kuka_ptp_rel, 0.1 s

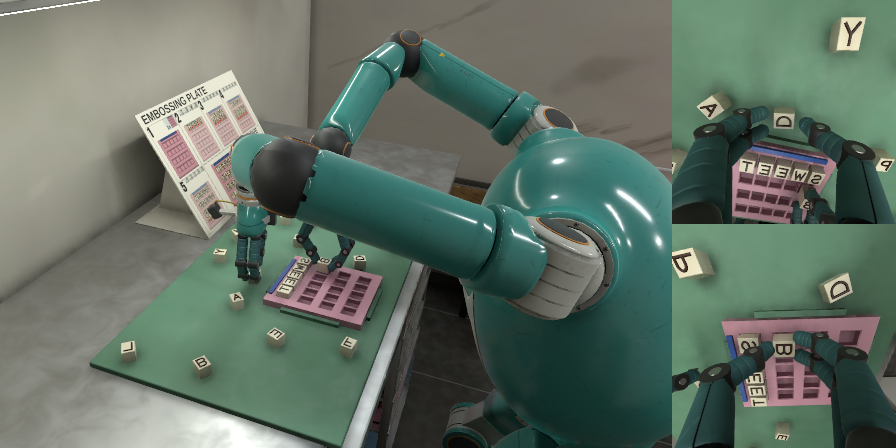R joints 132 40 -104 104 111 -64 -98, 428 6 53, -1 2 -100, -100 -3 1, 19, tips 0 -18 145, 12 18 146, -12 18 146. L joints 125 45 -104 84 -69 71 -19, 547 75 46, 0 1 -100, 20 -98 -1, 33, tips 0 25 146, 12 -25 147, -12 -25 147. Torso joints 420. Base. Camera 160 813 635, 25 -82 -51, -94 -33 6

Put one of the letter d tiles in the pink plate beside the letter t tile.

R: PTP_REL {A1 -0.21, A2 -0.06, A3 -0.09, A4 0.00, A5 -0.23, A6 0.16, A7 0.06}
R: GRIP(4.0)
L: PTP_REL {A1 -0.20, A2 -0.09, A3 -0.04, A4 -0.04, A5 -0.14, A6 -0.16, A7 0.03}
L: GRIP(32.7)
